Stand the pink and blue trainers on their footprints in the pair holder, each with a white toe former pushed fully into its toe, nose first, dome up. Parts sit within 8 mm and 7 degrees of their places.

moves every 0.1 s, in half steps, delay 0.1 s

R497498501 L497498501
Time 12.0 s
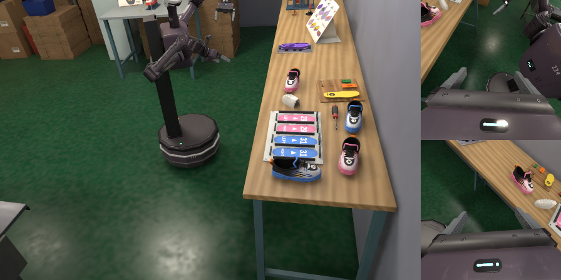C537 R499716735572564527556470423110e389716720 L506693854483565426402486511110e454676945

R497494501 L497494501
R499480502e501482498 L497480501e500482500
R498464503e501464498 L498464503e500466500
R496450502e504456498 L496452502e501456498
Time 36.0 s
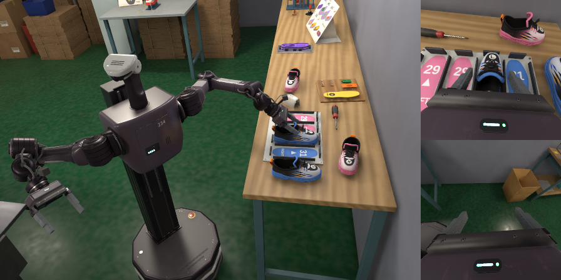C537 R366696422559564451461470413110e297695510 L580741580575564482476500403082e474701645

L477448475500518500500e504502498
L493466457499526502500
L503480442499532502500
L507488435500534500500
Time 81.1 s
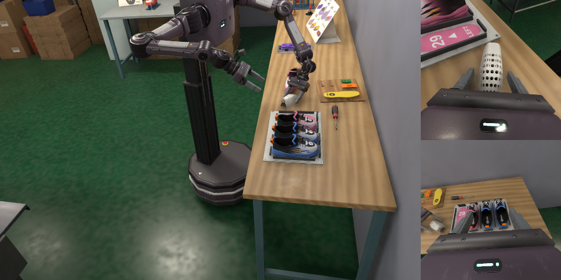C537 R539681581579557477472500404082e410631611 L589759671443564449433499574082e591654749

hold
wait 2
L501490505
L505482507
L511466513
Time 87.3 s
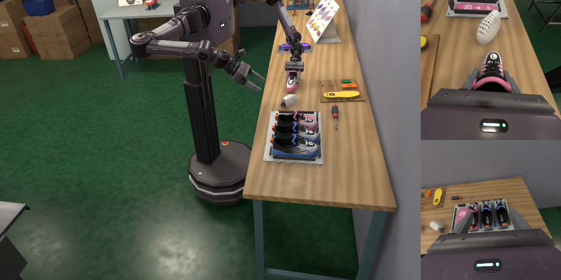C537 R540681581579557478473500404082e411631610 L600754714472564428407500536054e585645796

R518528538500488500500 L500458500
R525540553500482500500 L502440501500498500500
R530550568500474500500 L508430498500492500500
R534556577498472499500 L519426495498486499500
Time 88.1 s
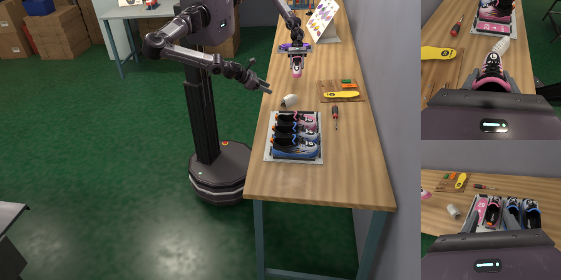C537 R553702608582557505507500400055e426628599 L608729712488564424401500516053e578634809

R533560579500470500500 L546436487500464500500
R533560579500472500500 L546434487498464499500
R535560580500472500500 L546434487498466499500
R535560580500470500500 L546436487500466500500
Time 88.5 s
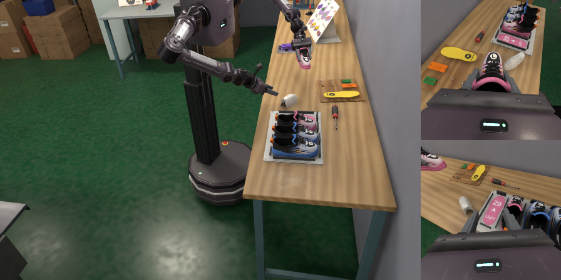C537 R561716626578558523528500404055e444632591 L618715709508564424401500489053e573631814

R533560579500470500500 L545436489500466500500
R533558576500472500500e599534499 L545436489500466500500
R534560577498472499500 L544434488500464500500
R533558576498472499500 L543436490500464500500
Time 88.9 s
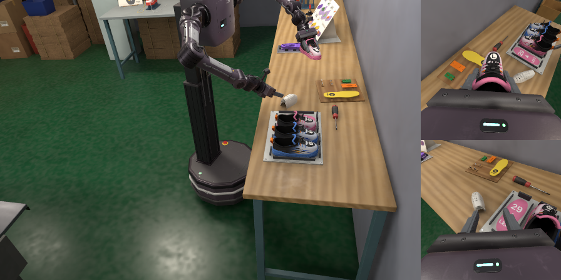C537 R569729643571557540549500413055e465639589 L629701706528564429407500463053e571629816

R528552569500474500500 L543436490500466500500e517488487
R523544557500478500500 L543436490501466498500e523486481
R516532541500484500500 L540440491501468498500e524488474
R507518525500490500500 L532450493500474500500e523490476
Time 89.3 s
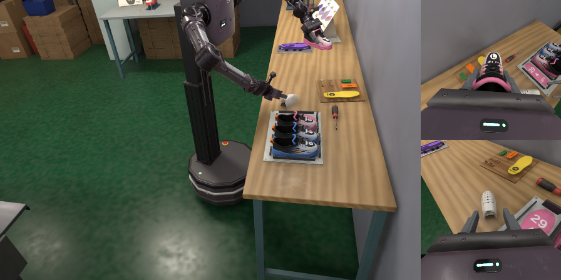C537 R575741657563557553565500424055e482647593 L639688705546564439420500440053e574627814

R501506510 L521462496500482500500
L509476496500488500500
L503488499
hold
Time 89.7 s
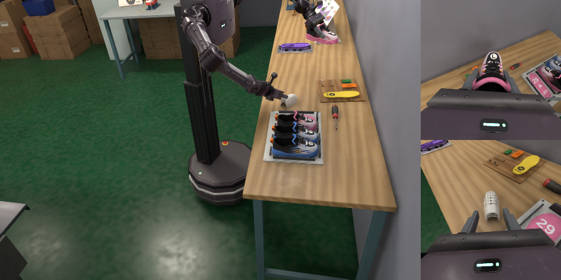C537 R576742660561558555567500426055e486649595 L644681703553564445428500430053e577625811

hold
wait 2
R497500498
R496500495 L495498497
hold
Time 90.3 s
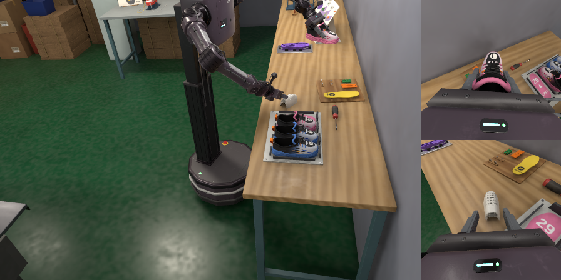C537 R576742659561558554567500425055e486649595 L644681704553564445428500430053e577625811

hold
hold
R501506503
R505514507499500502500
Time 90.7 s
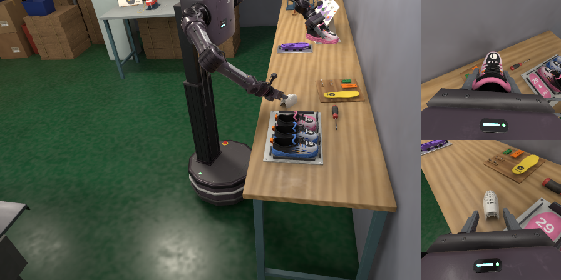C537 R576743659561558554567500425055e485649595 L644681703553564445428500430053e577625811

R513524514498498503500
R518532517496498502500
R516534516496498502500
R514528515
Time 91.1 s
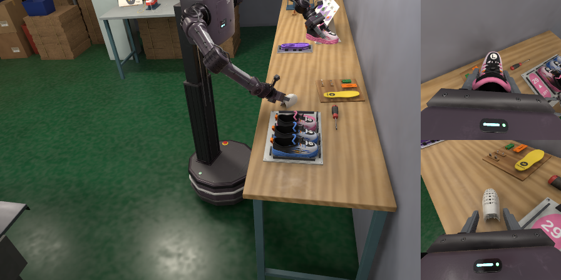C537 R579749662559560554567500426055e490652598 L644681703553564445428500430053e577625811

R508518509499500502500
R501508505
R499502502
hold
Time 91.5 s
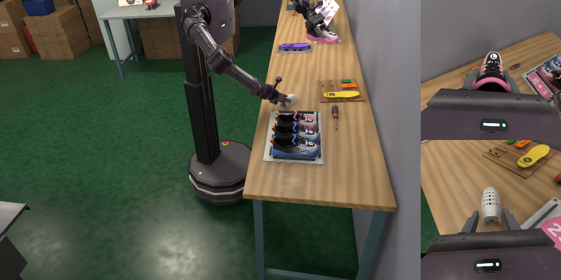C537 R581753664558561554568500426055e494655601 L644681703553564445428500430053e577625811

hold
R498498499500500500496
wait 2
L496496500
R497498498501500498496
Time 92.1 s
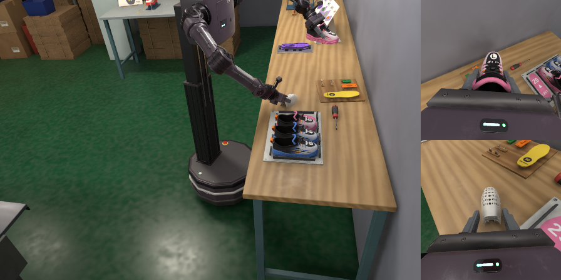C537 R581753664558561554568500426051e494655601 L644681703553564445428500430053e577625811

hold
R497498501500500500496
R497498501
R497498501500500500496
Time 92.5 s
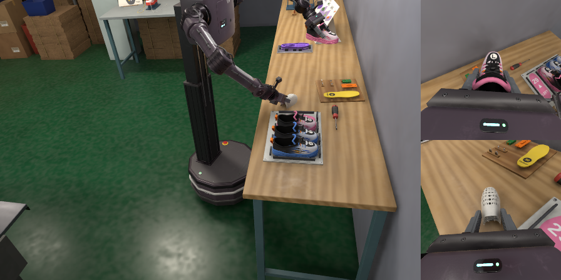C537 R581753664558561554568500426044e494656601 L644681703553564445428500430053e577625811

hold
R498498499500500500496
hold
hold
hold
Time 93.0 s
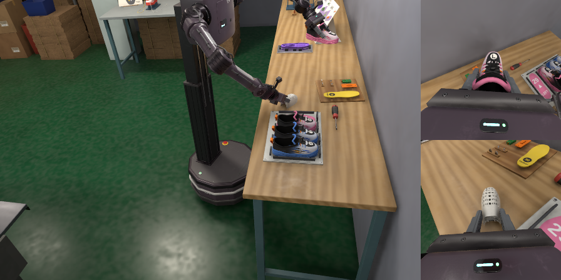C537 R581753664558561554568500426039e494655601 L644681703553564445428500430053e577625811

R496492500
R496482500
R497466498
R497450498
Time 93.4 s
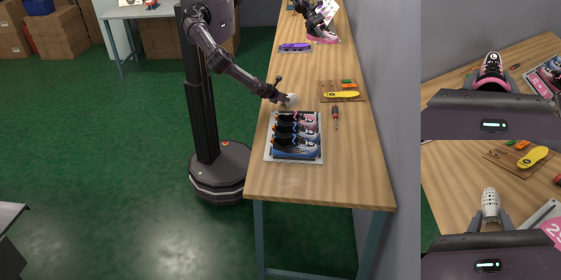C537 R581750664558561554568500426039e494654600 L644681703553564445428500430053e577625811

R495440485499504502500
R488436472498510503500e477450475
R481436452497518505500e460450473
R475438435495522509500e449450473
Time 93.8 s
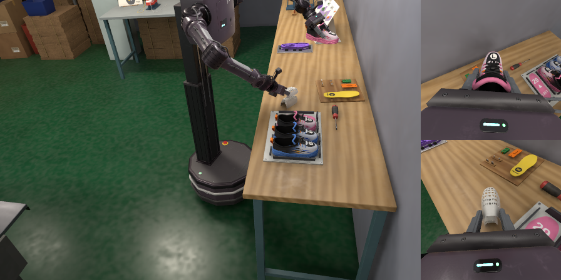C537 R580737660560563550564501423039e489646595 L644681703553564445428500430053e577625811

R470440423494526510500
R470442419494528510500
R470444419494530510500
R469444418493530512500
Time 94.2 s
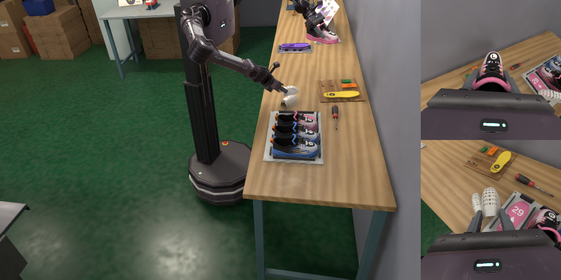C537 R574724642564569534546501411039e475635589 L644681703553564445428500430053e577625811

R467450417495530513500
R469460418496530511500
R468478415498530512500
R467492412498530512500
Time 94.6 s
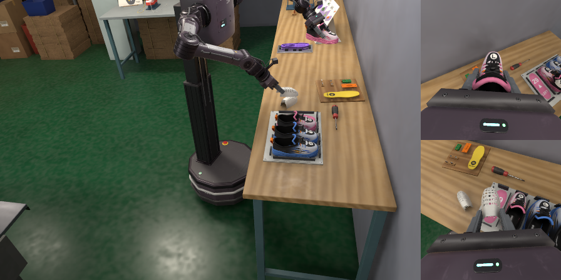C537 R568714624563576516524501403039e461628588 L644681703553564445428500430053e577625811

R464506413499532513500e478490502
R463514415499532513500e487488499
R465518416498532515500e494496499
R463518415498532515500e497500501
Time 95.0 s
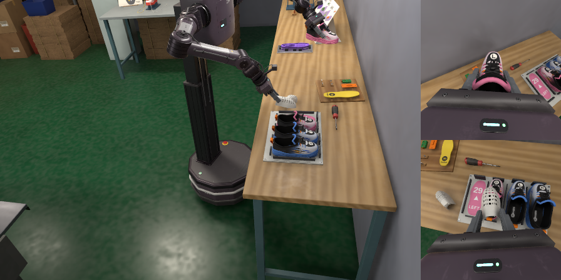C537 R561716605557582501501501400039e454626589 L644681703553564445428500430053e577625811

R467516424500528512500e498500499
R472512436500524509500
R477508455498516508500
R485504473500510504500
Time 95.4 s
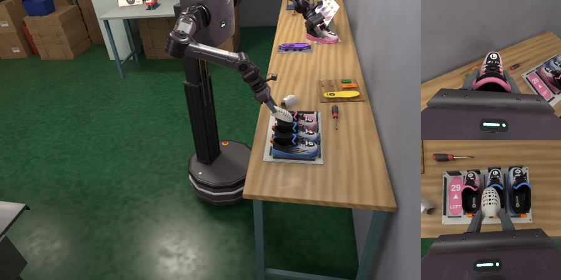C537 R555720588549587490480500402039e453626589 L644681703553564445428500430053e577625811

R493500489
R497498498499502502500
hold
hold
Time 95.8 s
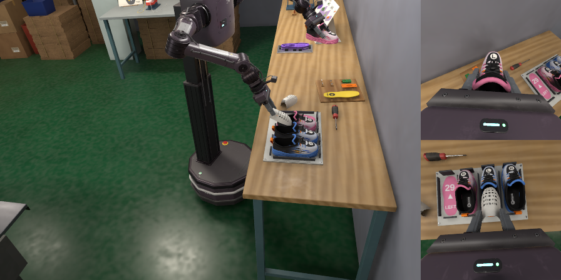C537 R554720586547588489477499403039e453626589 L644681703553564445428500430053e577625811

hold
hold
R498498503
R500498504
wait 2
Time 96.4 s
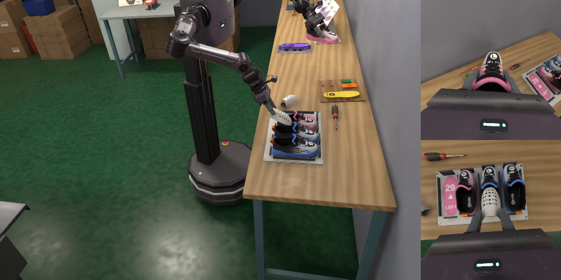C537 R554720586547588489477499403039e453626589 L644681703553564445428500430053e577625811

hold
R502508501
R505518499
R514534496502500501500
R522548494
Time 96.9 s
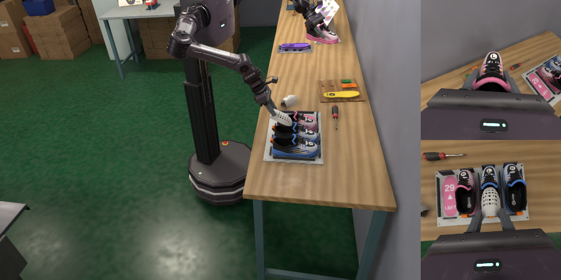C537 R555722586547588489477499403039e455627589 L644681703553564445428500430053e577625811

R526550494
R526548494499500495500
R525542496497500489500
R524536495496500486500
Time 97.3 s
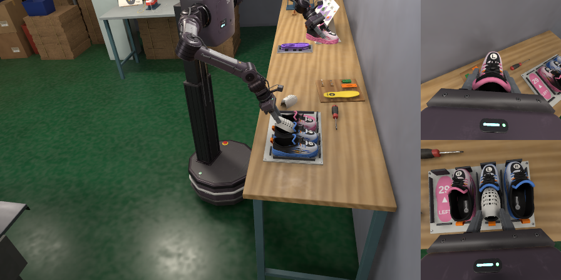C537 R561733585547588489477500403039e464631588 L644681703553565445428500430053e577625811

R522530494496500484500
R519528495497500482500e521520503
R518524497495500481500e514520503
R517518498495500481500
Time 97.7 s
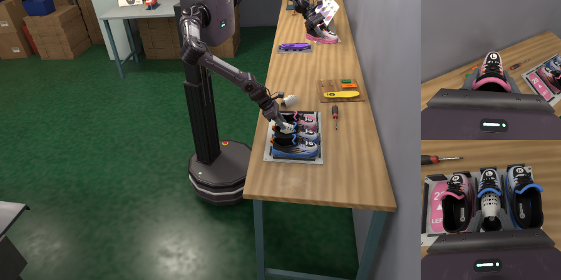C537 R566741583557581487477500403039e468635589 L644681703553564445428500430053e577625811

R511512497496500486500
R505506499497500489510
R501502498499500495505
R497500501
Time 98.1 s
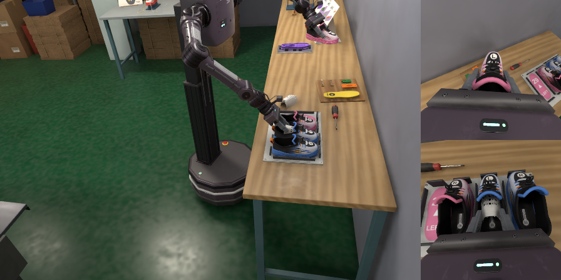C537 R569744583565574485477500403039e468639589 L644681703553564445428500430053e577625811

hold
hold
hold
hold
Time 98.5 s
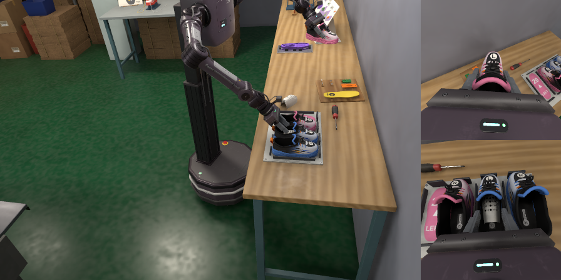C537 R569744583566574485477500403044e468640589 L644681703553564445428500430053e577625811

hold
R496494502501500503500
R494490503501500505462
R489488503503500511500
R482490503503500518500
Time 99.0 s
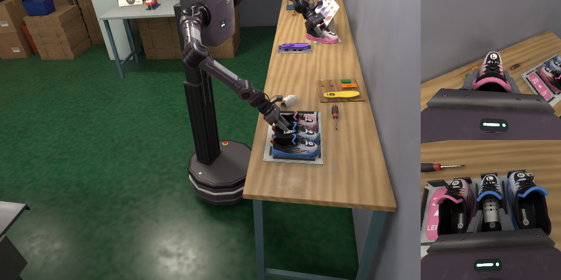C537 R569743583564575485477500403030e468639589 L644681703553564445428500430053e577625811

R478494506505500524500
R477500508507500527500
R477504508506500529500
R478506506506500526500
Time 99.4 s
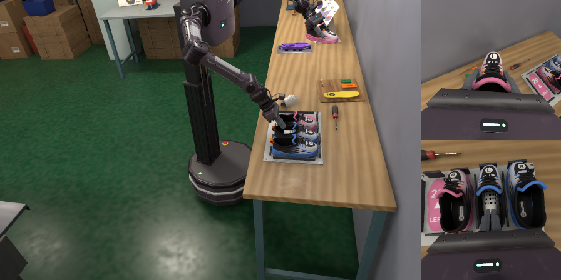C537 R565743584551586488477500403002e470635589 L644681703553564445428500430053e577625811

R482512503506500522500
R486518504505500519500
R492524502502500513500
R497526501501500505500
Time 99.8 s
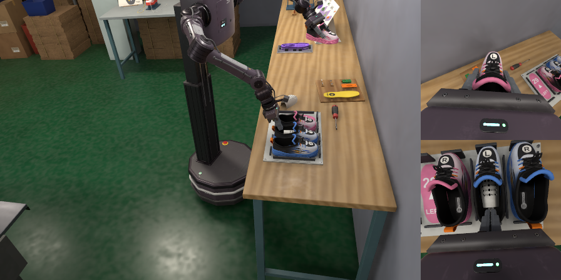C537 R561745585535593492477500403002e477634590 L644681703553564445428500430053e577625811

R505520499500500500500
R515512497499500497500
R518506497499500495500
R521500496498500492500
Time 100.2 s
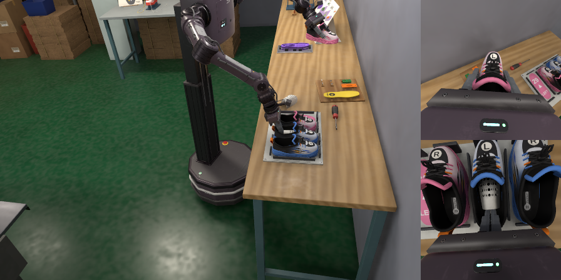C537 R563750584533594492477500403002e481637591 L644681703553564445428500430053e577625811

R524498495498500492500
R524498495499500495500
R522498494499500495500
R519498495497500494500
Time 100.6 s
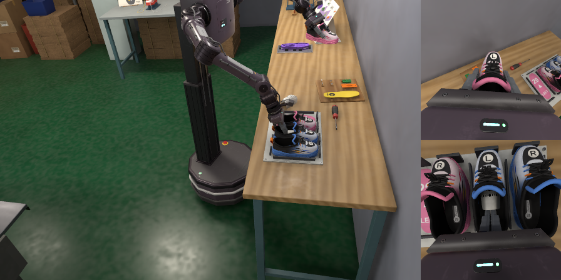C537 R568751583538592491477500403002e483639592 L644681703553564445428500430053e577625811

R514498496499500495500
R508498498e514500503
R503498499
hold
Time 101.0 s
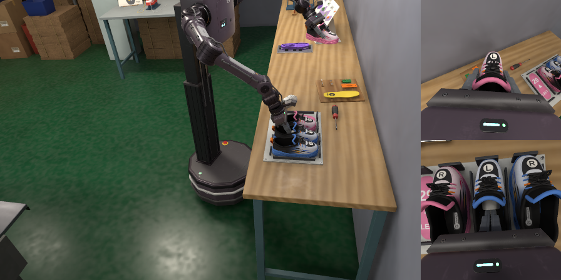C537 R572751582541591490477500403002e485639592 L644681703553564445428500430053e577625811

hold
hold
R495494501
R492488502
R487476502499500497500
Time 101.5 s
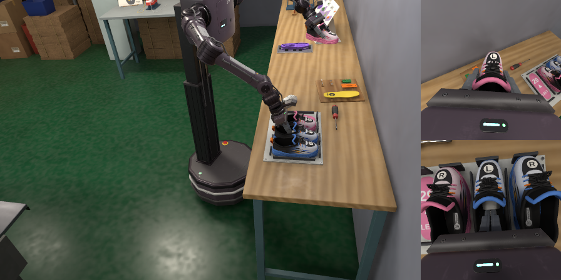C537 R572750582541591490477500403002e485639592 L644681703553564445428500430053e577625811

R482464503
R475448507
R471438511500498500540
R474438522501494498540
